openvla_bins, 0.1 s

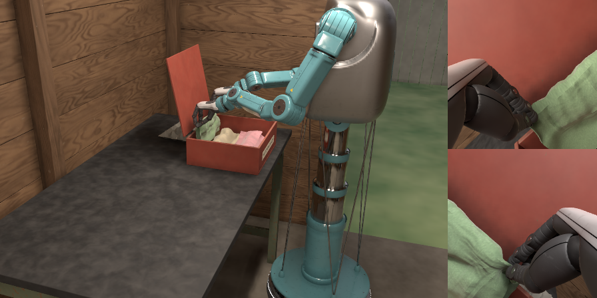R -41 -179 2075, -39 81 44, -90 -44 3, 0, tips 17 37 123, 21 50 126, 5 44 121. L -101 -103 1897, -37 79 49, 85 50 -17, 0, tips 12 -44 122, 21 -43 123, 4 -48 126. Base. Camera 1618, 1 -92 -39

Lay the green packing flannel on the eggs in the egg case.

133 130 128 128 128 128 0 128 128 128 128 128 128 128 128 128 132 130 128 128 128 128 0 128 128 128 128 128 128 128 128 128 128 128 128
